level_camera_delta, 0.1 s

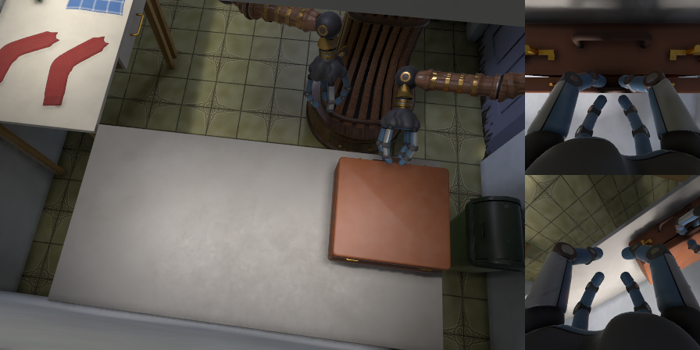R 204 1279 734, 8 90 -44, 10 -44 -89, 55, tips 0 -37 179, 37 0 179, 0 37 179, -38 0 179. L 440 1341 536, -12 49 -87, 75 62 25, 40, tips 0 29 179, 30 0 179, 0 -30 179, -30 0 179. Base. Camera 1477, -2 94 34, 100 2 0

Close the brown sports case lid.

R500500500500500500501t500500500i500500500m500500500r500500500 L500503500500500500499t500499500i500499500m500500500r500500500 B500500500
